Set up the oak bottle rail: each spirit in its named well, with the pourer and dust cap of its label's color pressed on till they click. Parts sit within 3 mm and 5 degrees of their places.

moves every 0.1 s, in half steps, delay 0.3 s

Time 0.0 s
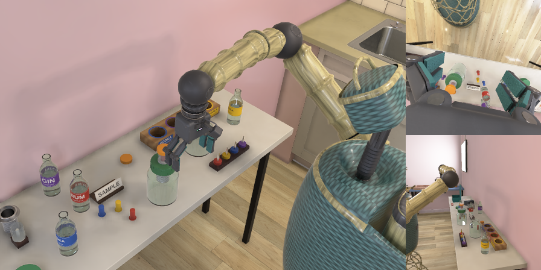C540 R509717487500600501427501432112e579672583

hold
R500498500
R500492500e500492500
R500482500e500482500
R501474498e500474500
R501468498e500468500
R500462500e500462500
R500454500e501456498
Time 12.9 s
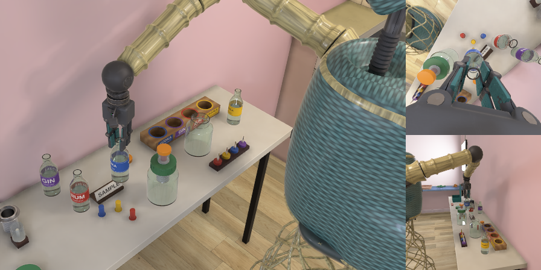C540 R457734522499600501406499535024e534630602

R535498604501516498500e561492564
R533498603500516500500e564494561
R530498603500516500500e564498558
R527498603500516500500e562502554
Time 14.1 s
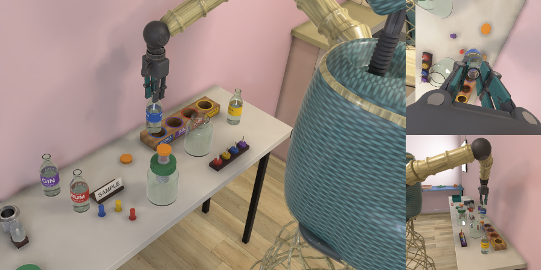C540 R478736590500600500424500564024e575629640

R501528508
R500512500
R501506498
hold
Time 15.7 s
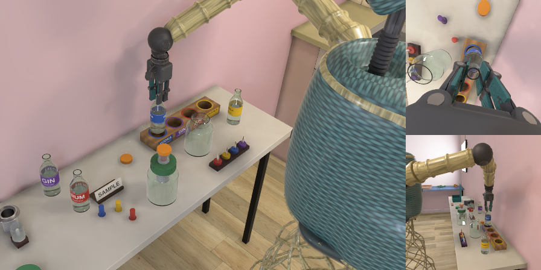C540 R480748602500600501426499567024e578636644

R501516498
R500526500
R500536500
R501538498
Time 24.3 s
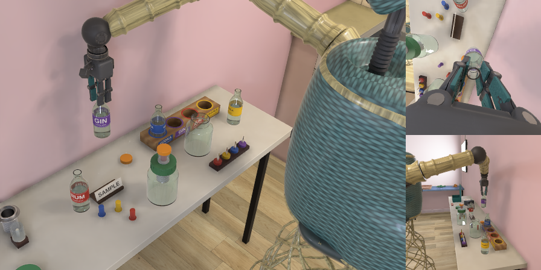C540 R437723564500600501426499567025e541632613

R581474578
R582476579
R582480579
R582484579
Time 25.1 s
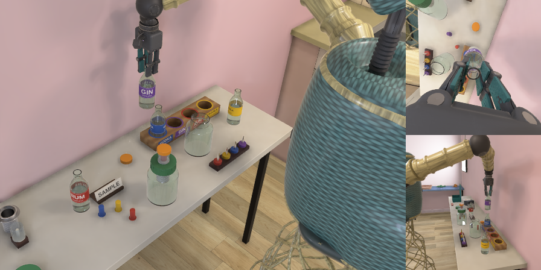C540 R472714597499600501426499567025e580623640

R549566547
R532590533
R523600522
R515596513
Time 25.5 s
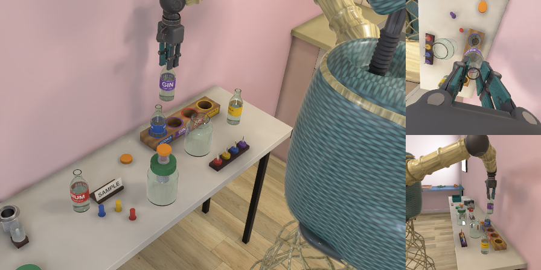C540 R489718612499600501425499567025e598626649

R509580508
R506556502
R503532500
R501514498
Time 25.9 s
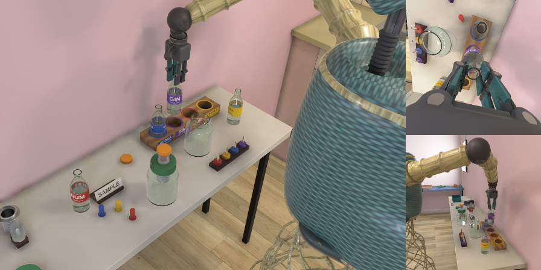C540 R495739618500600501425500567025e600635653

R500506497
hold
hold
hold
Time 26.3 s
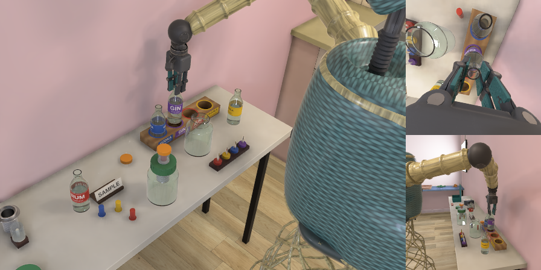C540 R495748619500600501426500567025e598639653

hold
hold
R500496497
hold
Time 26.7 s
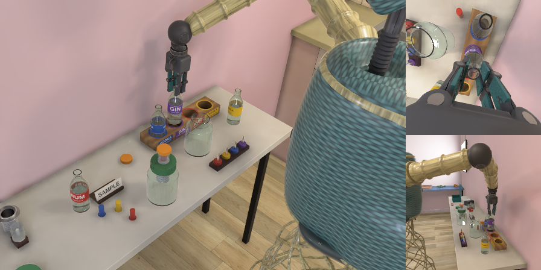C540 R495749619500600501426500567025e598639653

hold
hold
R503498500
R504502501
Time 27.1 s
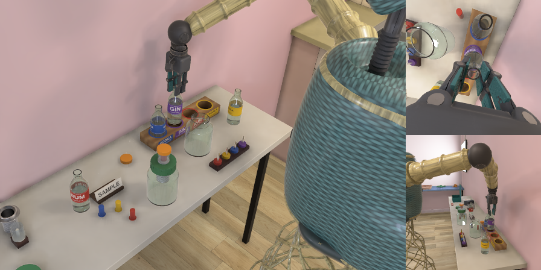C540 R495749619500600501426500567025e598639653

R503510500
R500516500e496514502
R498526499e493520502
R501534498
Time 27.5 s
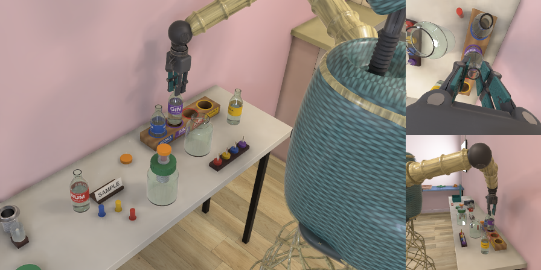C540 R496749619500600501425500567025e598639654

R501536498
R500530500
R500522497
R501512498
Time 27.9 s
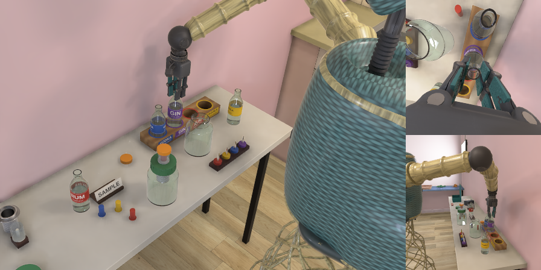C540 R496755619500600501426500567025e597643654

R500504500
hold
hold
R500502500500500500529
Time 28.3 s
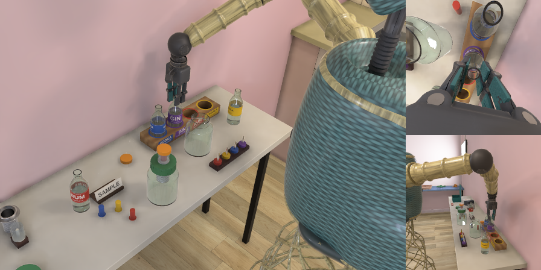C540 R496760619500600501425500567025e595645654

hold
R500498500
R500492500
R500484497
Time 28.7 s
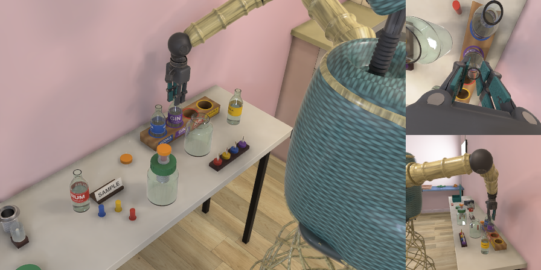C540 R496760619500600501425500567025e595645654

R500474494
R494456489
R487444478
R474450457
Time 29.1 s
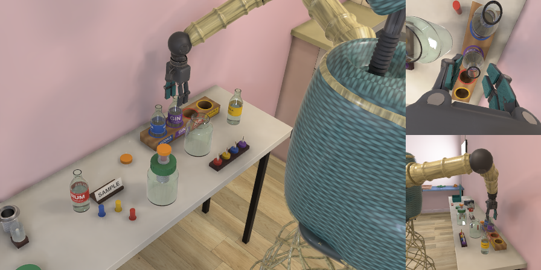C540 R496760619500600500425500567054e596644654

R461468435
R449488419
R441498409
R441502407
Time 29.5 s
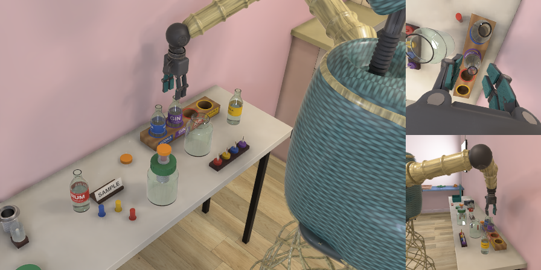C540 R493749614500600500425499567054e594639652

R442502405e417504455
R443502406e421508453
R441502409e423506449
R442502408e424506445
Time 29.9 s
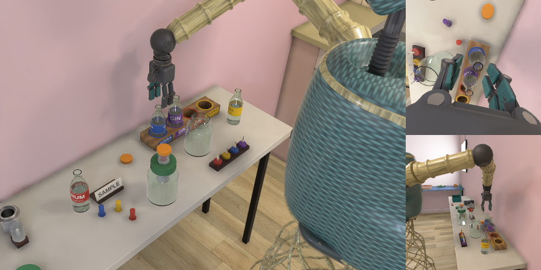C540 R480747596500600501426500567054e577637644

R442502408e426506442
R442502405e426512439
R442500408
R444502409
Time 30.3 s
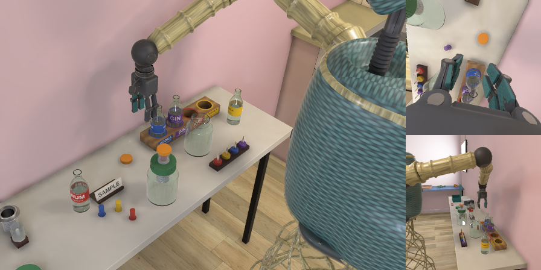C540 R467748576500600501426500567054e559638633

R442502408
R442502408
R442504408
R441502409
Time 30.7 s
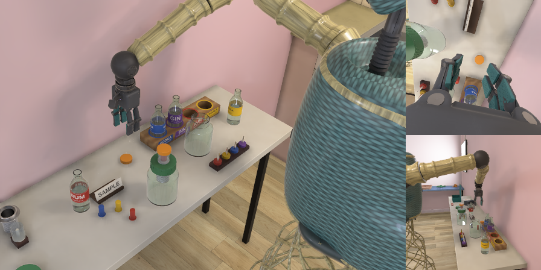C540 R454749556500600501425500567054e543641618

R442502408
R444502409
R445502410
R449502419
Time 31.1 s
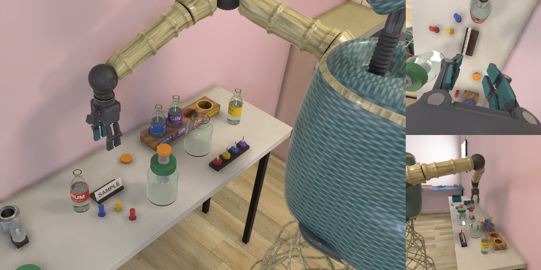C540 R441749536500600501425500567054e529645602

R458502432
R471500454
R483500474
R494500489
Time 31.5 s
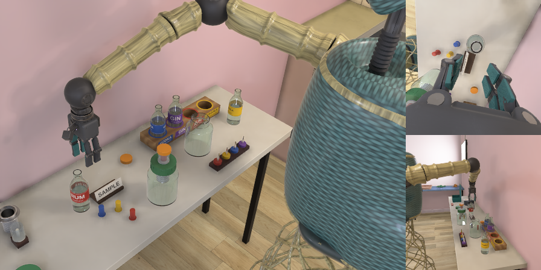C540 R429750517500600501425500567054e519650584

hold
R500500500
hold
hold
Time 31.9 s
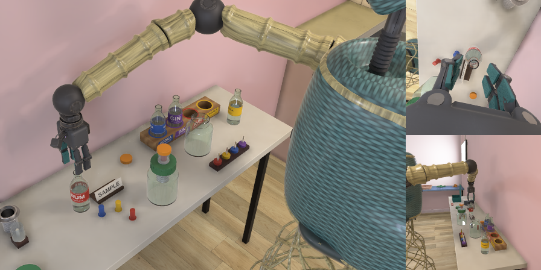C540 R424750510500600501426499567054e516653576

hold
R502500501
R500502503
hold
R500500500
hold
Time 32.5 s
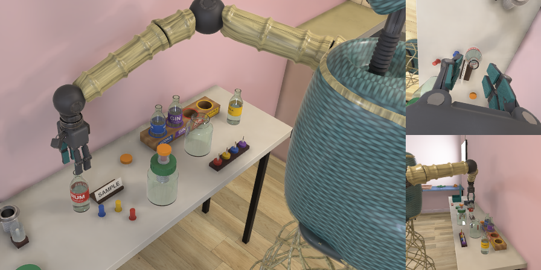C540 R424750510500600501425499567054e516653576

hold
R500512500
R500524500
R500536500
R500538500
R500536500
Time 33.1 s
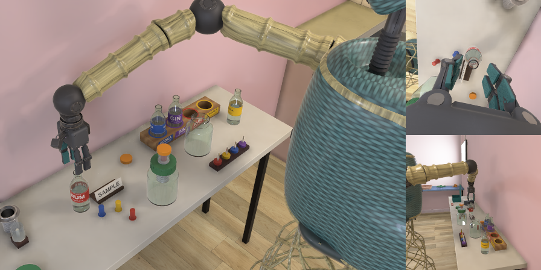C540 R424751510500600501425499567054e516653576

R500530500
R500518500
R500510500500500500460
R500504500500500500460
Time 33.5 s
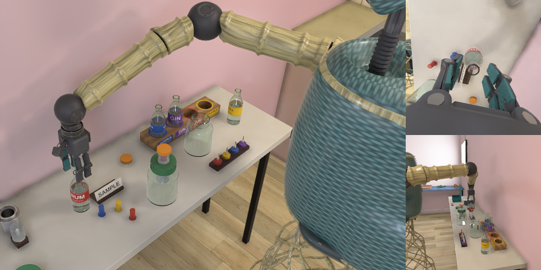C540 R424759510500600501425499567054e515658575

R500504500500500500460
R500502500500500500471
hold
hold
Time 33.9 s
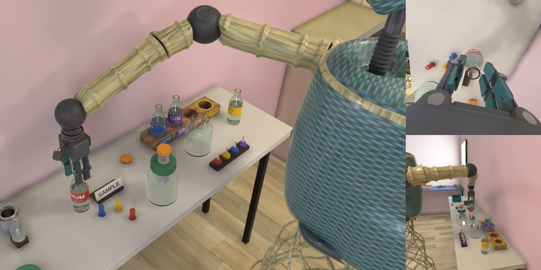C540 R424762510500600501425499567028e514660575

R502490501
R502476501
R502448504
R506424508
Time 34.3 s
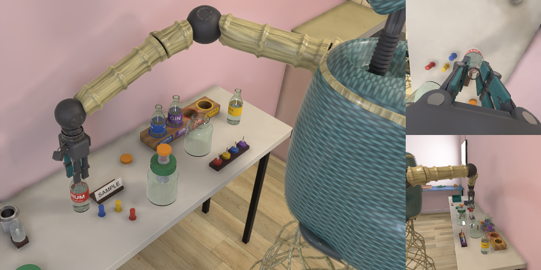C540 R424762510500600501425499567024e514660575

R513406516
R520400525
R532410546e535434554
R544428565e543438566
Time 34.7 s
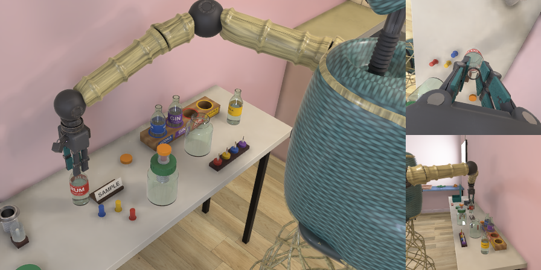C540 R424755511500600501425499567024e516654577

R553448580
R557462587
R560472589
R560474589
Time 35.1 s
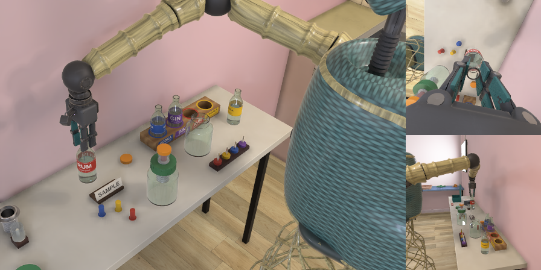C540 R431734520500600501425499567024e523640589

R560474589
R560474589
R562474590
R560474589
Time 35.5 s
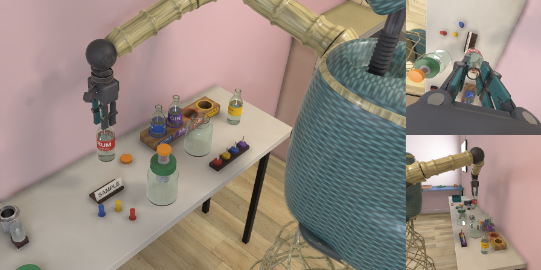C540 R444727539499600501425499567024e536633606

R560474589
R560474589
R560476589
R559476591
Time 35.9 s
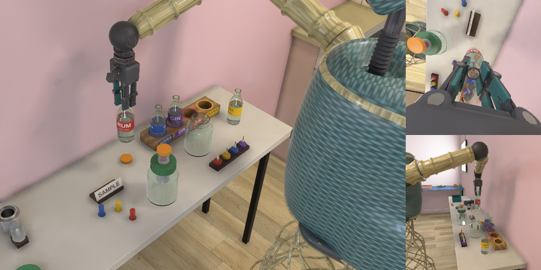C540 R456723556500600501425499567024e552628622

R559476591
R562480590
R560486589
R562492590
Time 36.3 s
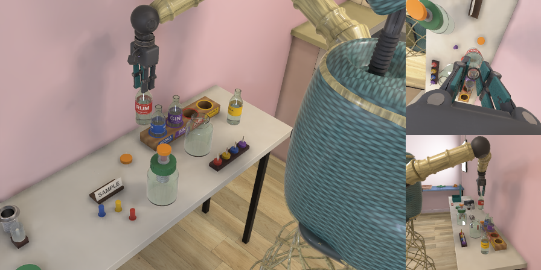C540 R469718575500600501425499567024e570625635

R562494590
R562494590
R561494592
R560496589
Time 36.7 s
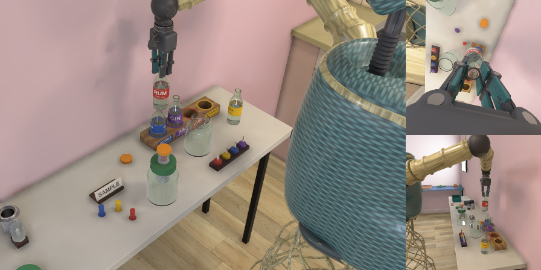C540 R484714597500600500425500567024e589625646

R559504585
R555518580
R543544566e553536522
R531570550e534544519
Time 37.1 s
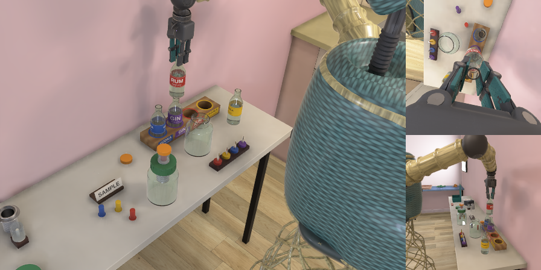C540 R498713617500600500425500567024e609628653

R521590534
R516598524
R511588515
R509576508
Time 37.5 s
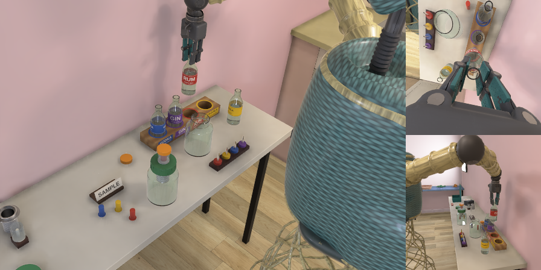C540 R508723631500600500425500567024e621635658

R505552504
R500530500502500501500
R500514497
R501506496
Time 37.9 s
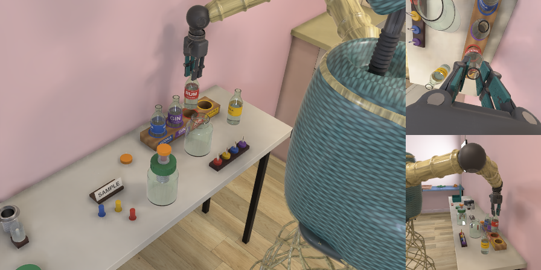C540 R511743636500600500425500567024e620643660

hold
hold
hold
hold
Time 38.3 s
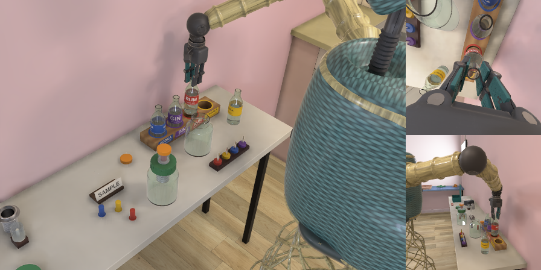C540 R511748636500600501425499567024e620645660

hold
R500494497
hold
R500496497
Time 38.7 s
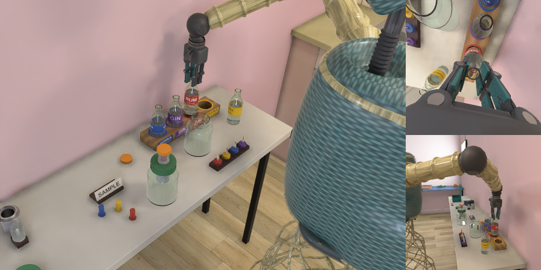C540 R511748636500600501425499567024e620645660

hold
hold
R498500496
R498502496
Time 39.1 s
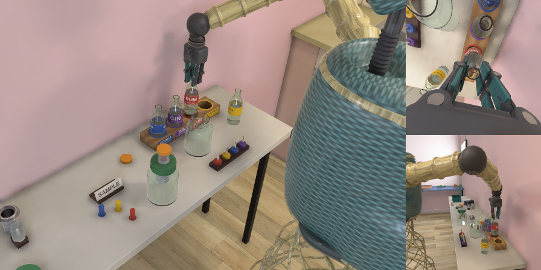C540 R511748636500600501425499567024e620645660

R498508496
R500516497
R501528498
R501536498
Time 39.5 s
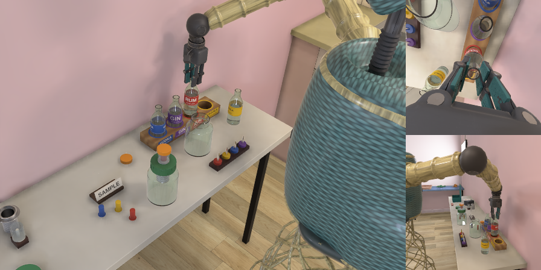C540 R511749635500600501425499567024e619645660

R501538498
R500532500
R498522499
R500514497
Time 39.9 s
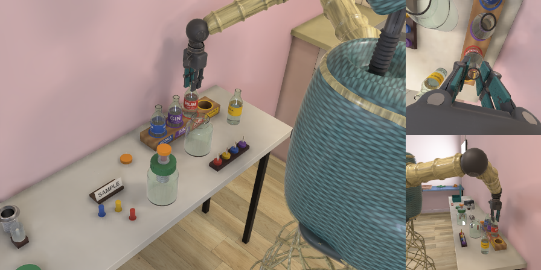C540 R511755635500600501425499567024e617647660

hold
hold
hold
R500506500500500500530
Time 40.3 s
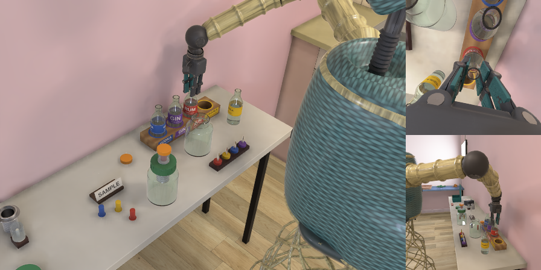C540 R510760635500600501425499567024e615649660

R500504500
R500498500
R501490498
R503482497
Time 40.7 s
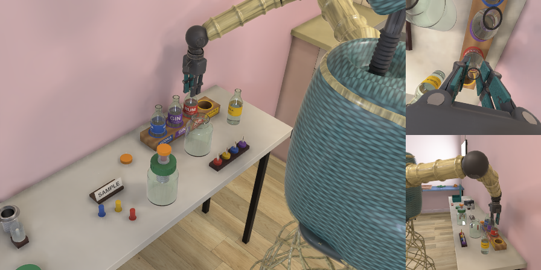C540 R511761635500600501425499567030e615649660

R503474497e510494501
R508456499e520490501
R520444501e537484503
R547450506
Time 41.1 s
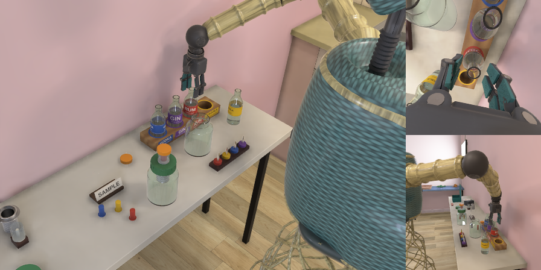C540 R511759635499600501425499567054e616649660

R574470509
R596488511
R605500514
R607504513
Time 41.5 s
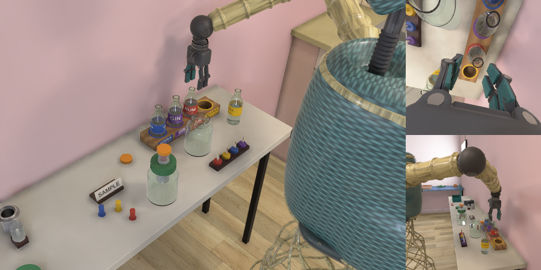C540 R514750636499600501425499567054e625646661

R606504512
R596504511
R582504510
R557504507
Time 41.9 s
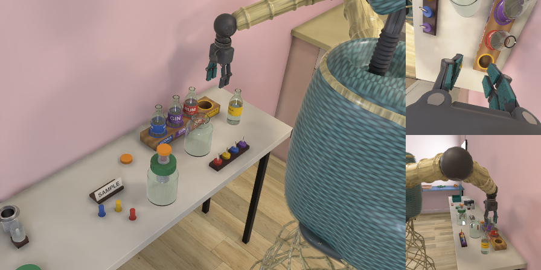C540 R538748639499600501425499567054e649649661

R534504503
R513502500
R503498500
hold
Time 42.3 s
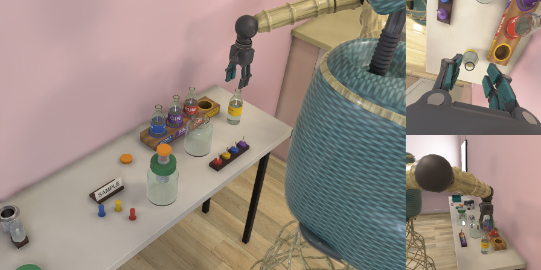C540 R556749641499600501425499567054e670657659

hold
R500512500
R499526502
R497538500
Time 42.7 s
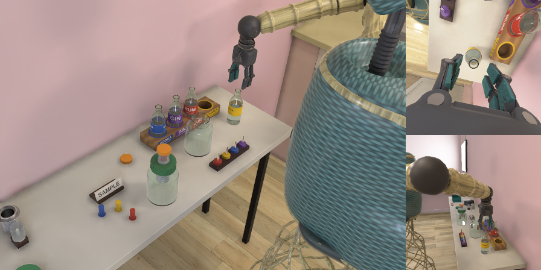C540 R557749641499600501425499566054e672658658

R498544499
R500540500e489508504
R500530500e487510502
R500518500e496506502
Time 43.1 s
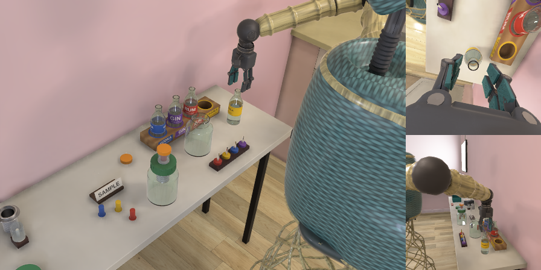C540 R557753641499600501425499567054e670658659

R500510497500500500460
R500506497501500498460
R500502500501500498460
R500500500500500500473
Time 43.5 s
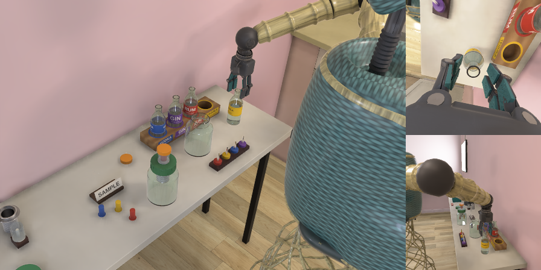C540 R557761641500600501425500567054e668659659

hold
hold
hold
hold
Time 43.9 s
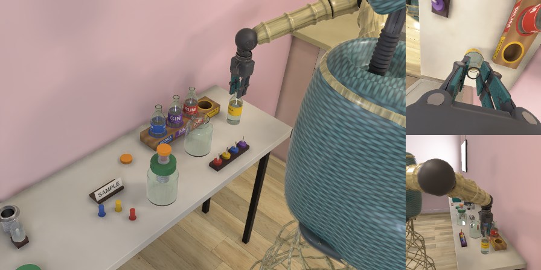C540 R557762641500600501425500567025e667659660

R498490499
R498478499
R496456499
R493434499
